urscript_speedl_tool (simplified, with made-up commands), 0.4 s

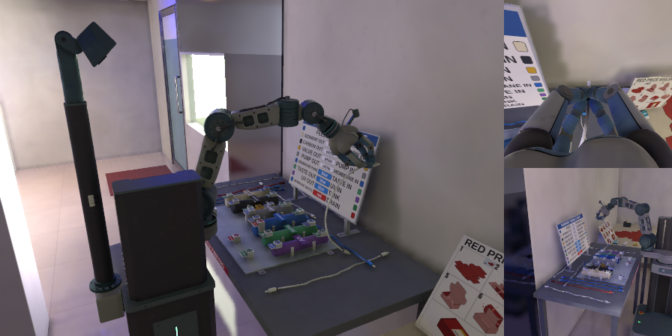R 378 371 1161, 76 65 6, -23 35 -91, 5, tips 0 -9 158, 11 0 159, 0 16 156, -15 0 157. Base. Camera 728, -1 32 95, 100 2 0

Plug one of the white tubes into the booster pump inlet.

speedl(in_tool([-0.170, -0.048, 0.004, 0.00, 0.00, -1.49]), a=5)
rq_move(255)
set_thumb([0.000, 0.000, 0.000])
set_index([0.000, 0.000, 0.000])
set_middle([0.000, 0.000, 0.000])
set_ring([0.000, 0.000, 0.000])
set_base([0.000, 0.000, 0.000])
